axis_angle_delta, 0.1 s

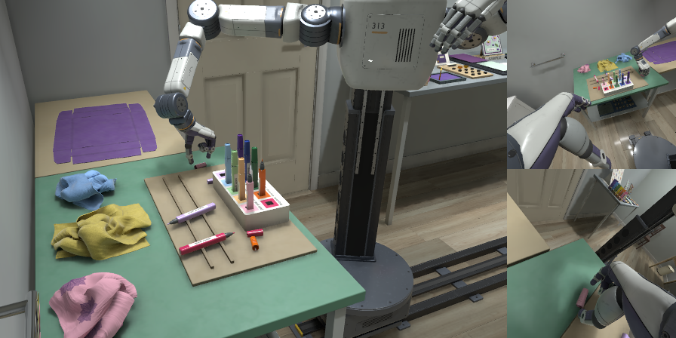R 211 -570 839, 3 -2 -100, -74 68 -4, 33, tips 15 14 125, 15 80 125, 6 43 74, -10 41 66, -21 39 60. L 401 79 1254, -31 -16 -94, -60 80 6, 96, tips 15 12 123, 21 -106 124, 4 -106 125, -13 -107 122, -28 -104 102. Base. Camera 1503 -284 1456, -89 -8 -45, -9 100 0

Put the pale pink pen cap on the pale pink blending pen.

right position: 0.0 -0.1 -0.5; rotation: 0.19 -0.97 -0.14 0.1; gripper: 3.3; thumb: 0.0 -0.1 0.0; index: 0.0 0.1 0.1; middle: 0.0 0.0 0.0; little: 0.0 0.0 0.0
left position: 0.0 0.0 0.0
base: 0.0 0.0 0.0
